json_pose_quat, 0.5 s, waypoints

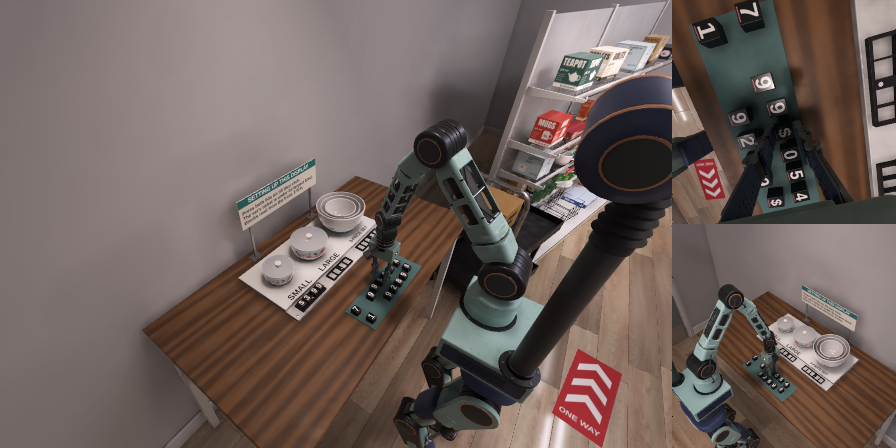R 394 -69 39, 0 0 -100, 100 1 0, 31. Base. Camera 50 694 944, 46 -63 -62, -81 -59 1
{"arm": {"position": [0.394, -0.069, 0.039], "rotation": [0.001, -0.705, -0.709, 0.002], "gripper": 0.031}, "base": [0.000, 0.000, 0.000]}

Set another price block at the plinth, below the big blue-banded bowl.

{"arm": {"position": [0.396, -0.068, 0.057], "rotation": [0.000, -0.705, -0.709, 0.001], "gripper": 0.024}}
